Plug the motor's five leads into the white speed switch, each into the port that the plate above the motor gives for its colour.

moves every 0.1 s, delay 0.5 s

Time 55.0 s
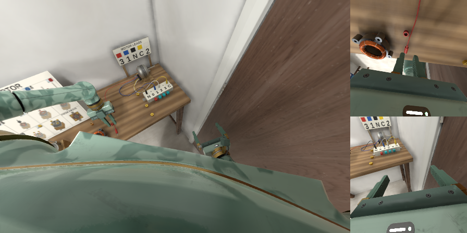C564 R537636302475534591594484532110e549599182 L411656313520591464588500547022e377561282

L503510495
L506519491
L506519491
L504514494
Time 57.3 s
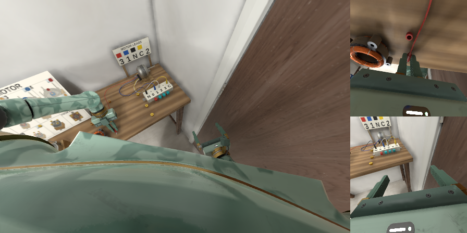C564 R537636302475534591594484531110e549599182 L412662310518593467589500546010e376562280

L491451528516502507500
L495453531516502507500
L502457536517501507500
L511463540518501507500
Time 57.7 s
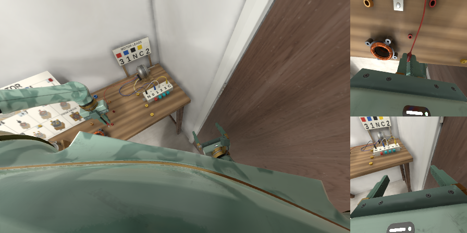C564 R537636302475534591594484531110e549599182 L406644317510598484590498545010e369546274

L521472543518502507500
L529482544518502508500
L536492542518501508500
L540499540518501507500e522535533
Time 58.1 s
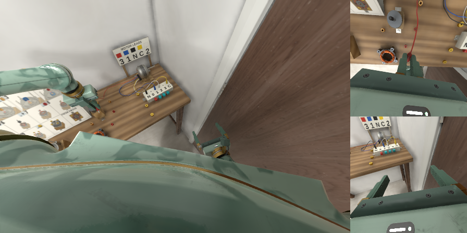C564 R537636302475534591594484531110e549599182 L402623329499600509591497542010e367537270

L542505537518502507500e526535533
L544510534518502507500
L544514531517502507500
L544517529517502508500
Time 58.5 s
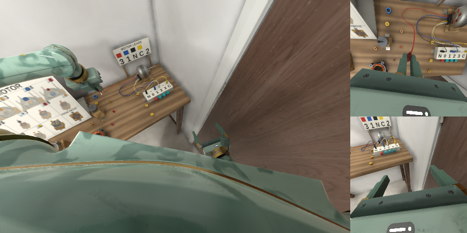C564 R537636302475534591594484531110e549598182 L412612348489593534592497539010e371547279

L544520527517502507500
L544522525516502507500
L543524523515502507500
L543526522515502506500
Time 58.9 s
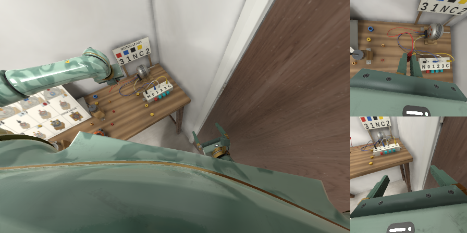C564 R537636302475534591594484531110e548598182 L430614364481580557593497536010e384563293

L542528521514502506500
L541530520512502506500
L541533518508501504500
L539535516
